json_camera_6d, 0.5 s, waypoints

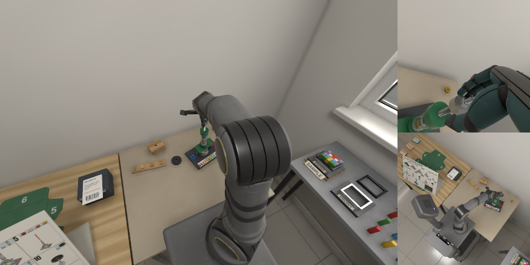R 26 -48 733, -2 66 75, 23 -73 64, 33, tips 13 16 104, 17 62 106, 3 62 105. Base. Camera 749, 0 -67 -74
{"arm": {"position": [0.026, -0.048, 0.733], "rotation": [-0.974, -0.185, 0.131, 0.225, -0.732, 0.643], "gripper": 0.033, "thumb": [0.013, 0.016, 0.104], "index": [0.017, 0.062, 0.106], "middle": [0.003, 0.062, 0.105]}, "base": [0.000, 0.000, 0.000]}

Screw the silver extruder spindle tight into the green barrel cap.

{"arm": {"position": [0.026, -0.049, 0.732], "rotation": [-0.906, 0.294, -0.303, -0.421, -0.683, 0.597], "gripper": 0.033, "thumb": [0.013, 0.016, 0.104], "index": [0.017, 0.063, 0.106], "middle": [0.003, 0.062, 0.105]}, "base": [0.000, 0.000, 0.000]}
